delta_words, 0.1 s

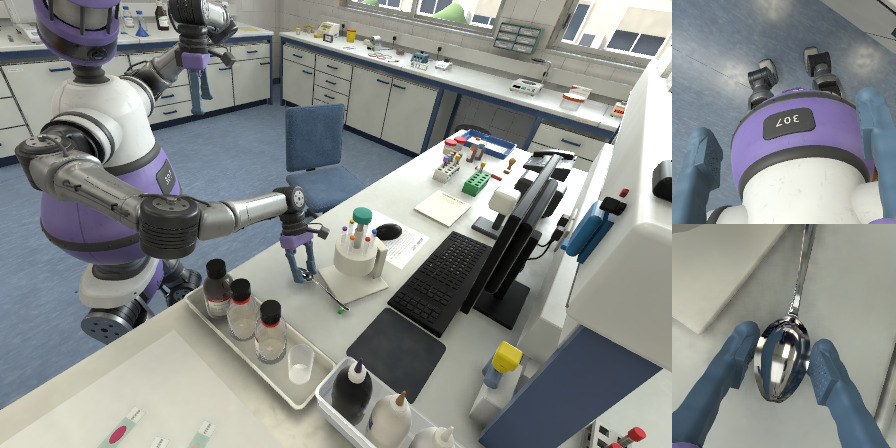R -12 670 641, 28 89 -36, -59 -14 -79, 38. L -315 315 881, 0 100 0, 10 0 -99, 100. Camera 1609, 7 61 79, 99 -11 0

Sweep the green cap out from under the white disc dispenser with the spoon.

R left 4 up 9 near 1 cw 5 close 8 L right 0 tipaway 0
